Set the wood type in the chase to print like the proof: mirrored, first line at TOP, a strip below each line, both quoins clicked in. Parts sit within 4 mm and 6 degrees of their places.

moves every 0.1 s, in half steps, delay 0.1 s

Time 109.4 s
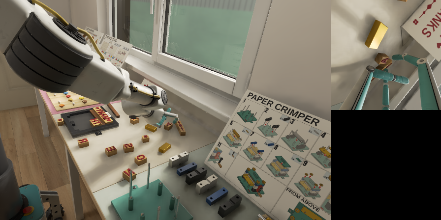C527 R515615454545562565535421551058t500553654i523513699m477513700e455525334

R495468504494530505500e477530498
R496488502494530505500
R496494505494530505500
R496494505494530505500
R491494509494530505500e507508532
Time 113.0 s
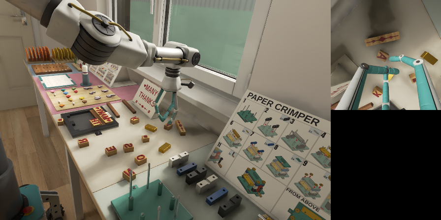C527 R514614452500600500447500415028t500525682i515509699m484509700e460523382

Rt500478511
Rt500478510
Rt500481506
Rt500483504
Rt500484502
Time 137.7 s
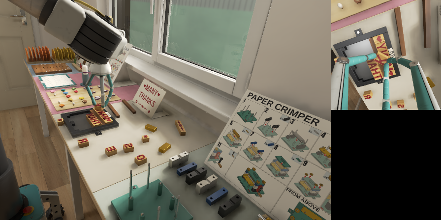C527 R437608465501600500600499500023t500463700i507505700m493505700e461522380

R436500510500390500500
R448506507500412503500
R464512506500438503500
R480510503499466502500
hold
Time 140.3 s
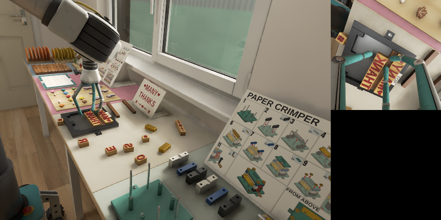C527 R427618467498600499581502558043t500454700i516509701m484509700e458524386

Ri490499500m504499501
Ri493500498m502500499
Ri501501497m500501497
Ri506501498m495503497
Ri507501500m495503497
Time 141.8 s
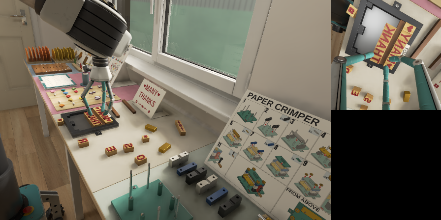C527 R447610446499600500585501552040t500456700i515509700m485509700e467514360

R601498398500512500500
R599498397500510500500
R599498397500510500500
R596500401500510497500
R588502408500510497500
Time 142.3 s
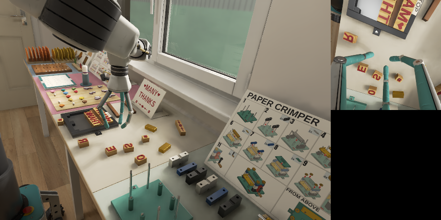C527 R470610423499600500589501545040t500456700i516509700m485509700e466506338

R565514434
R540526458501504498500
R516522482
R505512494
R498500499
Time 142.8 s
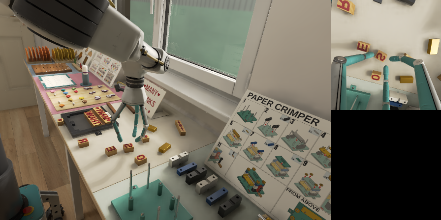C527 R482614412500600500591500541040t500456700i516509700m485509700e464505332

hold
hold
hold
R497510500497502500500
R497524500
R497532500
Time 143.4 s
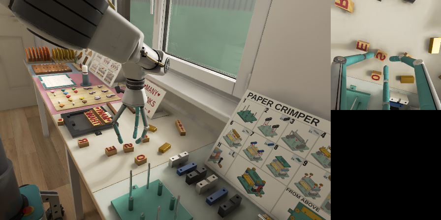C527 R482616412500600499591501541040t500456700i516509700m485509700e464506333

R497528500
R497516500
hold
R497500500
hold
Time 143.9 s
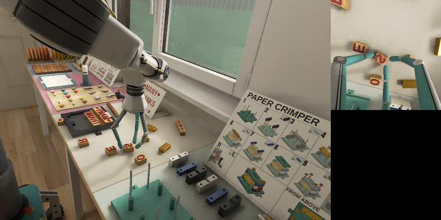C527 R482620412500600499591501541040t500456700i516509700m485509700e464508334

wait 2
Rt500509500i492495500m507495500
hold
Rm506496499
Rt500504499i496497499m504497499
Rt500506498i495496498m505496498
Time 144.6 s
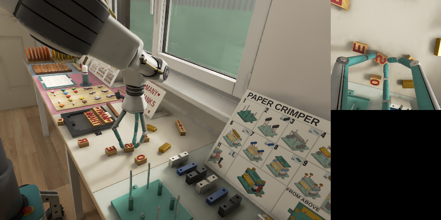C527 R482620412500600499591501541027t500462700i509506700m491506700e464508334

Rt500509497i494495497m506495497
Rt500510498i495493497m506494497
Rt500512499i496492497m504493498
Rt500513499i497491497m503492498
hold
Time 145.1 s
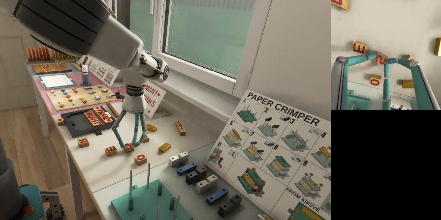C527 R482620412500600499591501541022t500463700i506505699m494505699e464508334

hold
R497476500
R496454502
R485434514
R468432531500498500500
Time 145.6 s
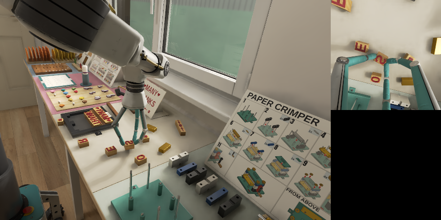C527 R482614412500600499591500541022t500463700i506505699m494505699e465505333

R441450558500494500500
R418474584500490500500
R401492599500490500500
R398496604499490502500
R396498603499490502500
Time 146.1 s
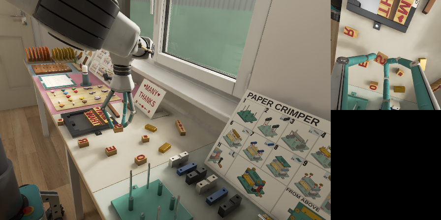C527 R465608430500600500589500546022t500463700i506505699m494505699e467509345

R396498603500490500500
R396498603500490500500
R396496603500490500500
R396498603500490500500
R396498603500490500500
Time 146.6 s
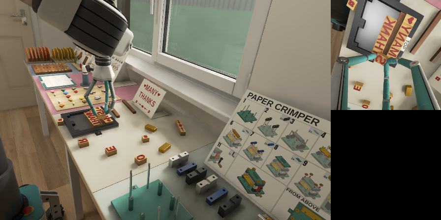C527 R442608452499600499585501553022t500463700i506505699m494505699e466516369

R401498599501490498500
R409498592501490498500
R429506572501492498500
R449512550
R472512525
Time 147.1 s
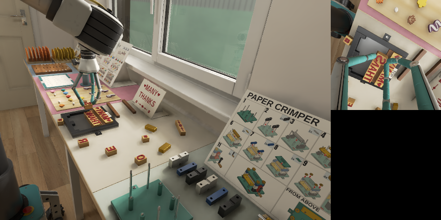C527 R424609471500600499581500558022t500463700i506505699m494505699e459521391

R489504509502498501500
hold
R498498499
hold
R497500500
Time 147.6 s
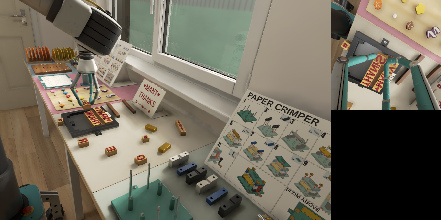C527 R423610472500600500581501559022t500463700i506505699m494505699e458521392

R494512501498498499500
R494526501496498499500
R494530498
R497524498497498500500
R497518498
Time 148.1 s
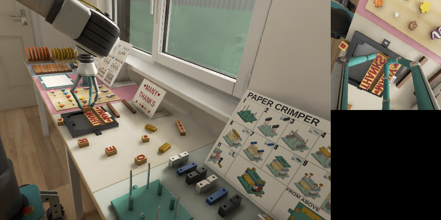C527 R423615472500600497580502560022t500463700i506505699m494505699e457523393

R498516499
R499516502
R500514503e492512497
R500508503
hold
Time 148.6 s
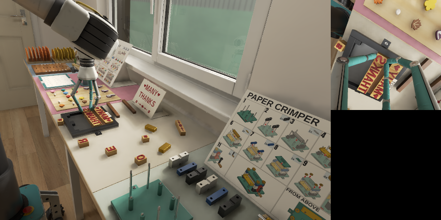C527 R423618472499600497580502560022t500463700i506505699m494505699e455525393

hold
hold
Rt500488500i511506500m489506500
Rt500482499i509505498m491505498
Rt500481500i509505498m491505498
Rt500496500i504503500m495503500
